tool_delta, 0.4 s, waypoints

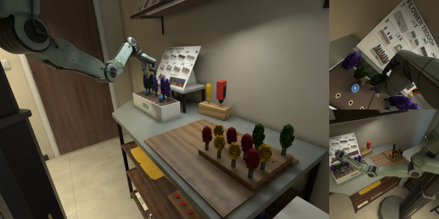R -112 215 1274, 10 98 -18, 85 0 53, 20, tips 19 28 149, 20 81 150, 8 54 76, -13 52 67. Base. Camera 446, -3 35 93, 100 8 0

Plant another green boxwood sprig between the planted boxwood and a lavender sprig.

R504500513500500500485t501514497i502487497m500499501r500500500 B500500500
